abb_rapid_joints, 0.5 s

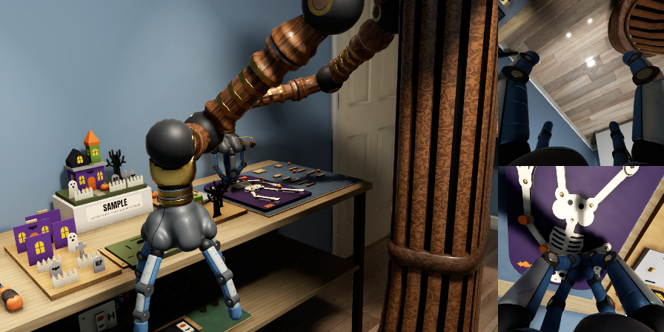R joints 45 62 -98 87 62 -82 -1, 698 -222 62, 0 0 -100, 68 74 0, 9, tips 0 -15 178, 15 -1 178, 0 14 178, -15 0 178. L joints -2 51 105 127 -50 -102 -35, 217 619 127, 0 0 -100, 0 -100 0, 195, tips 0 110 179, 110 0 179, 0 -110 179, -110 0 179. Torso joints 481. Base. Camera -286 1164 559, 52 -81 -26, -85 -53 -4
T_ROB_R: MoveAbsJ [45.1,62.2,-97.9,87.4,62.0,-81.7,-1.0], vmax, fine, tool0;
T_ROB_R: g_MoveTo 9.4;
T_ROB_R: Set_thumb [0.0,-14.8,177.8];
T_ROB_R: Set_index [15.0,-0.9,177.6];
T_ROB_R: Set_middle [0.3,14.2,177.8];
T_ROB_R: Set_ring [-14.5,-0.1,177.5];
T_ROB_L: MoveAbsJ [-2.4,51.4,105.4,126.7,-50.3,-102.0,-35.4], vmax, fine, tool0;
T_ROB_L: g_MoveTo 195.4;
T_ROB_L: Set_thumb [0.0,109.7,178.8];
T_ROB_L: Set_index [109.7,0.0,178.8];
T_ROB_L: Set_middle [0.0,-109.8,178.8];
T_ROB_L: Set_ring [-109.8,0.0,178.8];
Set_torso [481.1];
Set_base [0.0,0.0,0.0];

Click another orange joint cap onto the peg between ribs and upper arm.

T_ROB_R: MoveAbsJ [44.9,61.3,-98.3,86.2,61.3,-80.8,-1.6], vmax, fine, tool0;
T_ROB_R: g_MoveTo 11.8;
T_ROB_R: Set_thumb [0.0,-15.9,177.8];
T_ROB_R: Set_index [16.1,-0.9,177.6];
T_ROB_R: Set_middle [0.3,15.2,177.8];
T_ROB_R: Set_ring [-15.6,-0.2,177.5];
Set_base [0.0,-0.1,0.0];
